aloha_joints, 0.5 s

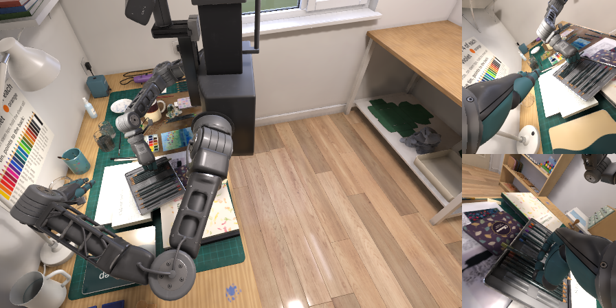R joints 64 28 -84 109 92 -64 -47, 337 47 829, 0 0 -100, -51 86 0, 0, tips 18 36 106, 19 54 108, 7 45 62, -10 43 56. L joints 28 73 -15 111 105 -81 -41, 450 332 991, -1 0 -100, -35 94 1, 30, tips 56 -104 74, 27 -143 97, 4 -154 102, -18 -145 98. Torso joints 367. Base. Camera -42 733 1678, 4 -67 -75, -100 -1 -5
[0.483, 1.266, -0.260, 1.945, 1.831, -1.413, -0.717, 0.31, 0.056, -0.104, 0.074, 0.027, -0.143, 0.097, 0.004, -0.154, 0.102, -0.018, -0.145, 0.098, 1.109, 0.495, -1.464, 1.906, 1.604, -1.121, -0.821, 0.00, 0.018, 0.036, 0.106, 0.019, 0.054, 0.108, 0.007, 0.045, 0.062, -0.010, 0.043, 0.056, 0.367, 0.000, 0.000, 0.000]

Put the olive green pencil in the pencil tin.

[0.480, 1.267, -0.259, 1.945, 1.833, -1.410, -0.719, 0.31, 0.056, -0.104, 0.074, 0.027, -0.143, 0.097, 0.004, -0.154, 0.101, -0.018, -0.145, 0.097, 1.108, 0.375, -1.470, 1.782, 1.607, -1.116, -0.854, 0.00, 0.018, 0.042, 0.104, 0.020, 0.048, 0.104, 0.007, 0.045, 0.063, -0.010, 0.043, 0.056, 0.368, 0.000, 0.000, 0.000]
